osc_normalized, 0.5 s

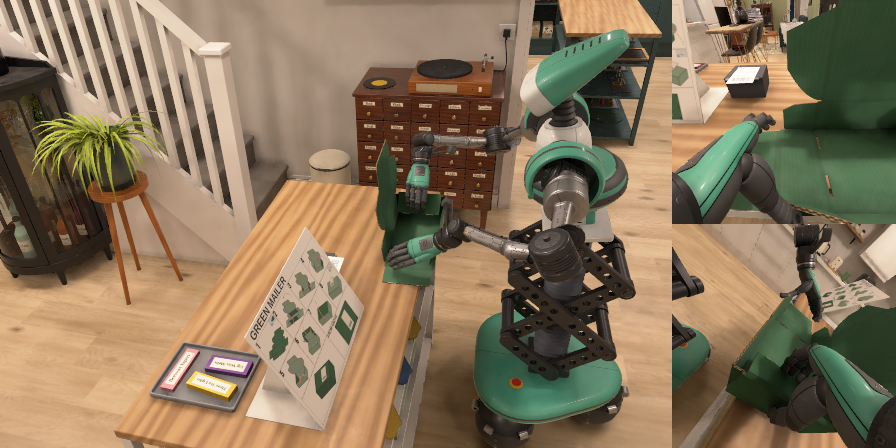R 458 -69 856, 1 5 -100, -3 100 5, 54, tips 15 14 124, 21 83 125, 4 85 124, -13 80 121, -27 80 109. L 437 211 842, 16 -51 -84, -94 -34 3, 96, tips 15 37 106, 21 -129 107, 4 -130 108, -13 -131 105, -30 -124 84. Base. Camera 248 1603 1884, 25 -80 -55, -96 -26 -6

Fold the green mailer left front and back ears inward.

[0.000, 0.000, 0.000, 0.000, 0.000, 0.000, 0.17, 0.000, 0.000, 0.000, 0.000, 0.000, 0.000, 0.000, 0.000, 0.000, 0.000, 0.000, 0.000, 0.000, 0.000, 0.000, 0.189, -0.075, 0.033, -0.004, -0.001, 0.005, -1.00, 0.005, -0.006, 0.006, 0.000, 0.000, 0.000, 0.000, 0.000, 0.000, 0.000, 0.000, 0.000, 0.000, 0.000, 0.000, 0.000, 0.000, 0.000]
